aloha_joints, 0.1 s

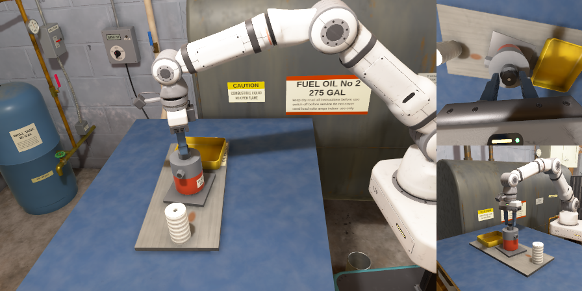R joints 7 40 67 0 73 166, 707 -81 170, 0 0 -100, 13 -99 0, 36. Torso joints 472. Camera 592 709 679, 2 -84 -55, -99 4 -9
[0.124, 0.700, 1.161, -0.001, 1.282, 2.892, 0.33, 0.472]

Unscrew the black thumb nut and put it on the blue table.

[0.124, 0.701, 1.160, -0.001, 1.282, 2.890, 0.00, 0.472]
